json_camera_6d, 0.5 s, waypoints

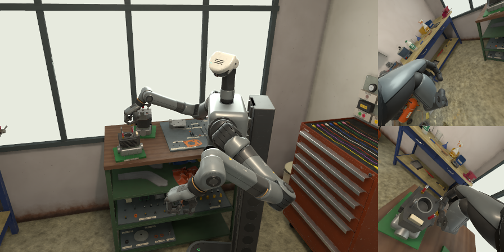R -366 -12 1801, -6 89 44, -95 8 -30, 0, tips 17 40 107, 24 51 109, 6 44 72, -13 40 64. L -31 291 955, -2 90 43, 97 12 -22, 10, tips 18 -28 107, 26 -65 109, 6 -44 75, -13 -40 67. Camera 957, 2 -90 -43
{"right": {"position": [-0.366, -0.012, 1.801], "rotation": [0.305, 0.439, -0.845, -0.950, 0.082, -0.301], "gripper": 0.000, "thumb": [0.017, 0.040, 0.107], "index": [0.024, 0.051, 0.109], "middle": [0.006, 0.044, 0.072], "ring": [-0.013, 0.040, 0.064]}, "left": {"position": [-0.031, 0.291, 0.955], "rotation": [0.254, -0.412, 0.875, 0.967, 0.125, -0.222], "gripper": 0.010, "thumb": [0.018, -0.028, 0.107], "index": [0.026, -0.065, 0.109], "middle": [0.006, -0.044, 0.075], "ring": [-0.013, -0.040, 0.067]}}

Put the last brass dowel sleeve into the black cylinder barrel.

{"right": {"position": [-0.366, 0.002, 1.807], "rotation": [0.305, 0.438, -0.845, -0.950, 0.084, -0.300], "gripper": 0.000, "thumb": [0.018, 0.046, 0.105], "index": [0.023, 0.045, 0.105], "middle": [0.006, 0.044, 0.065], "ring": [-0.013, 0.041, 0.059]}, "left": {"position": [-0.031, 0.291, 0.955], "rotation": [0.253, -0.412, 0.876, 0.967, 0.124, -0.221], "gripper": 0.010, "thumb": [0.018, -0.028, 0.108], "index": [0.025, -0.065, 0.109], "middle": [0.006, -0.044, 0.074], "ring": [-0.013, -0.040, 0.067]}}
